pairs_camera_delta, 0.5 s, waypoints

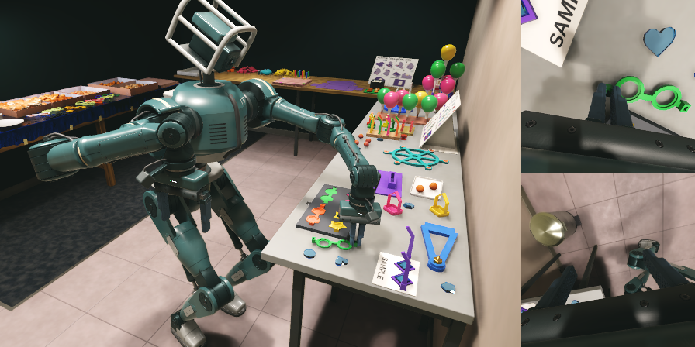R -169 104 792, -1 91 42, -90 -19 39, 100. L 279 197 1042, 0 91 42, -99 -6 13, 9. Base. Camera 1349, 1 -91 -42

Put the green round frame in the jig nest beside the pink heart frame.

R: position x=+0 y=+0 z=+0 rotation rx=+0.0 ry=+0.0 rz=-0.1 | L: position x=-10 y=-78 z=+32 rotation rx=-0.2 ry=+21.2 rz=+10.0 grip=-9 | base forward=+0 left=+0 turn_left=+0.0
